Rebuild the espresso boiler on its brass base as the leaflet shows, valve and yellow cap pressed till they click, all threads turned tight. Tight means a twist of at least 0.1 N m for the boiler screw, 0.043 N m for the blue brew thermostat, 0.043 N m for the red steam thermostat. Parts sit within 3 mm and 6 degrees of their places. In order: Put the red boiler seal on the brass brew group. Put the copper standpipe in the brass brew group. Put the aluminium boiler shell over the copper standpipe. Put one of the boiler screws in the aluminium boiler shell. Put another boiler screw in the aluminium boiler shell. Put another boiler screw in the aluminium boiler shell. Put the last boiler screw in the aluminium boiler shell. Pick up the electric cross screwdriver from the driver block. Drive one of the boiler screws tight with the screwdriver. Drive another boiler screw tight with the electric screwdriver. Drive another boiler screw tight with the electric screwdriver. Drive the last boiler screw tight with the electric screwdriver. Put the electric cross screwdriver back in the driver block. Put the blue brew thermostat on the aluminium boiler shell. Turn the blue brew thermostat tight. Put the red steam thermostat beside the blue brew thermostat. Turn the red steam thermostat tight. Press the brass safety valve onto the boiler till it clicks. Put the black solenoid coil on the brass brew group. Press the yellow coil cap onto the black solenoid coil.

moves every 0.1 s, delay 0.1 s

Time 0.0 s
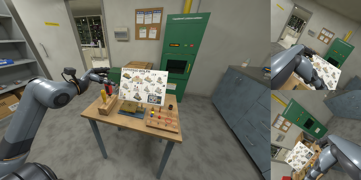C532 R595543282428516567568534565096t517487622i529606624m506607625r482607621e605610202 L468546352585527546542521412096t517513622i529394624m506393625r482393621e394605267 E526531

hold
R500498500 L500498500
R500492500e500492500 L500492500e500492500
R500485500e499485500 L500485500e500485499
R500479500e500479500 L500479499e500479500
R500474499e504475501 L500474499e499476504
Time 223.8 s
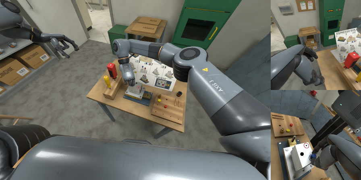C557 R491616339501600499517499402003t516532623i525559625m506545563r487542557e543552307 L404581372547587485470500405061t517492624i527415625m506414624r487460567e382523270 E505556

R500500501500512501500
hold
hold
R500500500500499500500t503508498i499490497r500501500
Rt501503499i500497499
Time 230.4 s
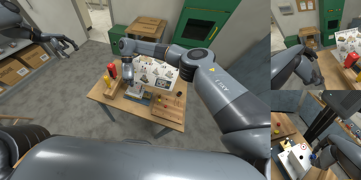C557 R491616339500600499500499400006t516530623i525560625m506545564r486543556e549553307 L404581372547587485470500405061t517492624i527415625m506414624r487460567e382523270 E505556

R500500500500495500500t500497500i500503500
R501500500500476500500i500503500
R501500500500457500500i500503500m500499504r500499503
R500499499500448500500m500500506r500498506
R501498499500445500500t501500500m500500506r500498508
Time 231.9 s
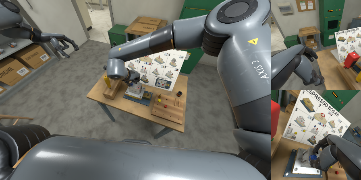C557 R493616339500600499560501580011t517527623i525566625m506544575r487540567e551525305 L404581372548587485470500405061t517492624i527415625m506414624r487460567e382523270 E505556

R500500501500447501500
R500500500499447501500
R500500500499448501500
R500500501499451501500e531498490
R500500501499469502500
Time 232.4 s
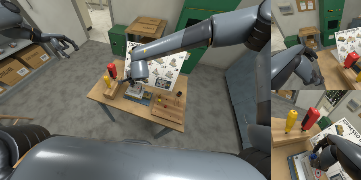C557 R492617339501600499463501593011t517527623i525566625m506544575r487540567e572519300 L404581372547587485470500405061t517492624i527415625m506414624r487460567e382523270 E505556

R499499502500490502500
hold
hold
hold
hold
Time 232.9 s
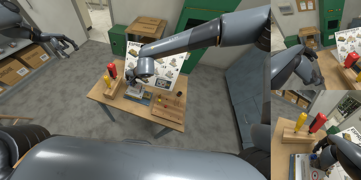C557 R492616340500600499447501585011t517527623i525566625m506544575r487540567e576518298 L404581372547587485470500405061t517492624i527415625m506414624r487460567e382523270 E505556

Rt500504500i500495500
hold
R500500500500501500500t500504500i500495500
Rt500501500i500499500
Rt501504499i500496499m500500499r500500499
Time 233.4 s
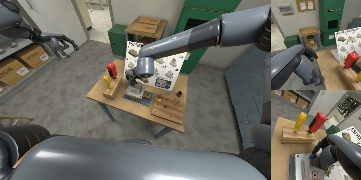C557 R492616340500600499448501586006t517530624i525561625m506544575r487540567e576519298 L404581372547587485470500405061t517492624i527415625m506414624r487460567e382523270 E505556

R500500500500504500500t501508498i500492497m500500497r500500497
R501500500500523499500t501505498i500496498
R501500500500543499500t500506499i499495499m500500497r500500497
R501500500501553499500i499494499m500500497r500500497
R501499500501554499500t501507498i500493498m500500497r500500497
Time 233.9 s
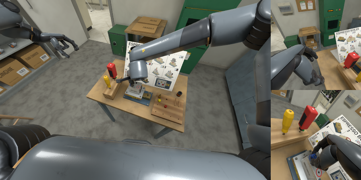C557 R492616340500600498490502599005t516531623i525560625m506544571r487540563e570518300 L404581372547587485470500405061t517492624i527415625m506414624r487460567e382523270 E505556

R501500500501554499500t502509497i500492497m500500497r500500497
R501500500500554499500t502511497i499491497m500500497r500500497
R500499500500554499500t502513497i499491497m500500497
R500499500500554499500t503514496i499490496m500500497r500501498
R500500500500555499500m500500497r500501498
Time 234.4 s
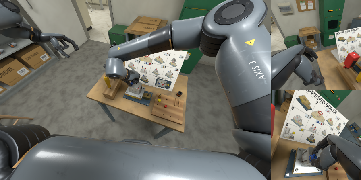C557 R493616339499600499580501560004t515531623i524558624m506544567r487540559e550526305 L404581372547587485470500405061t517492624i527415625m506414624r487460567e382523270 E505556

R500500500500554499500
R500499500500554499500m500501498r500501499
R500499500500555500500
R499500500501555500500
R499500500501554500500
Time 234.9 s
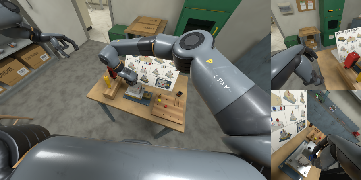C557 R492616338500600499593500463004t515532623i525559624m506545563r487542557e539541306 L404581372547587485470500405061t517492624i527415625m506414624r487460567e382523270 E505556

R499500500500554500500
R499500500500554500500
R499500501500554500500
R499500501500549501500
R499500500500532501500t504511497i499488496r500501499
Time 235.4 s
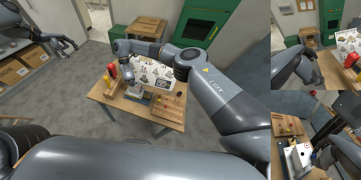C557 R492616339500600499517499401003t516533623i525559625m506545563r487542557e543553307 L404581372547587485470500405061t517492624i527415625m506414624r487460567e382523270 E505556

R500500500500511500500
Rt504510498i499490497
Rt504506499i500494498
Rt503504499i499495498m500499501r500500501
R500500500t502505499r500499501
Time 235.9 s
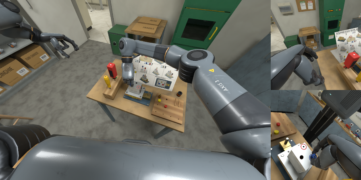C557 R492616339500600499499499400004t517532623i525560625m506545563r486543556e549554307 L404581372547587485470500405061t517492624i527415625m506414624r487460567e382523270 E505556

Rt501503499i500497499m500500501r500500501
Rt500501500i500499500m500501499r500500499
Rt500499500i500501500
Rt500498500i500501500
Rt500498500i500502500
Rt500497500i500503500
Rt500496500i501506500m500499504r500499504
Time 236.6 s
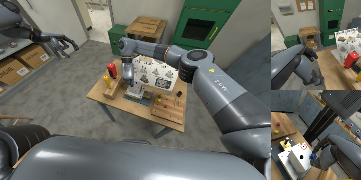C557 R491616339500600499499499400008t517529623i525562625m506546563r486543556e549554307 L404581372547587485470500405061t517492624i527415625m506414624r487460567e382523270 E505556

Rm500500506r500499505
Ri500503500m500500506r500500506
Rm500500506r500499506
Rm500499505r500499505
Rm500499504r500498504
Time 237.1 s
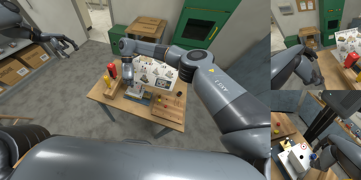C557 R491616339500600499499499400014t517526623i525567625m506545571r487541564e549554307 L404581372547587485470500405061t517492624i527415625m506414624r487460567e382523270 E505556

Rm500499503r500499502
hold
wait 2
R501499499500478500500t500502500i500498500
R501499499500456500500t500506499i499493499m500500498r500500499
R500499499500448500500t500502500i500498500m500501500r500500501
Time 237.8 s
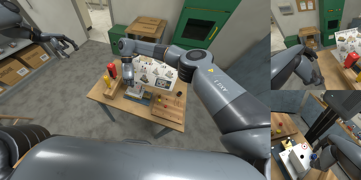C557 R491616339500600499512499401013t517526623i525567625m506544575r487540566e546554307 L404581372547587485470500405061t517492624i527415625m506414624r487460567e381523270 E505556

R500499499500447500500t500499500i500501500
R502499499500447500500m500500501r500500501
R503499500500447500500
R503500501500447500500e502470499
R502500500500447499500
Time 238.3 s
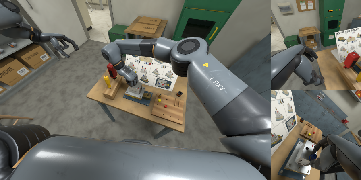C557 R492616338499600499589500455012t517527623i525566625m506544575r487540567e539544306 L404581372547587485470500405061t517492624i527415625m506414624r487460567e382523270 E505556

R501499500499448499500
R501499500499448500500
R501499501500448501500
R501500500500452501500
R501500499499471500500
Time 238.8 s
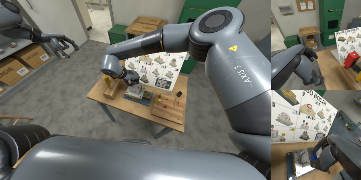C557 R493617339500600499585501552012t517526623i525566625m506544575r487540567e547528305 L404582372548587485470500405061t517492624i527415625m506414624r487460567e382523270 E505556

R500499499500490500500
R499499501500499500500
R499500501
hold
R501500499t500502500i500498500
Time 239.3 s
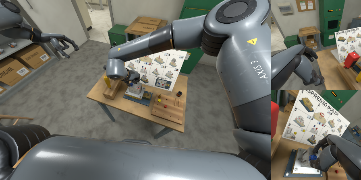C557 R493617339500600499569501573012t517526623i525566625m506544575r487540567e551525304 L404582372547587485470500405061t517492624i527415625m506414624r487460567e382523270 E505556

Rt500505500i500495500
hold
R500500500500501500500t500501500i500495500
Rt500501500i500499500
Rt500505498i499496498m500500499r500500498
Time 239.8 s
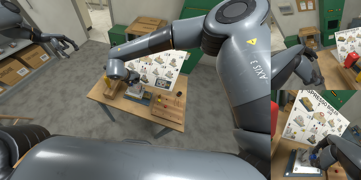C557 R493617339500600499569501572007t517529624i525561625m506544575r487540567e551525305 L404581372547587485470500405061t517492624i527415625m506414624r487460567e382523270 E505556

R501500500500504500500t501510497i500492496m500500497r500500497
R500500500500523500500t501512497i499490496
R500500500500542500500m500500497r500500497
R500499500501550499500t502512497m500500497r500500497
R499499500501552499500m500500497r500500497
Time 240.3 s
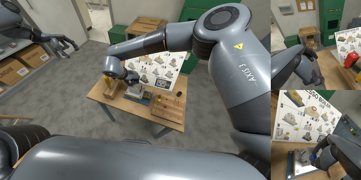C557 R493617339499600499589501545004t516531623i525558623m506544572r487540564e546530305 L404581372547587485470500405061t517492624i527415625m506414624r487460567e382523270 E505556

R499500500500552500500t504512497i499491497m500500497r500500497
R500499499500552500500m500500497r500500497
R499499499501552500500
R499500500501552500500t506511497m500500497r500501498
R498500499500552500500
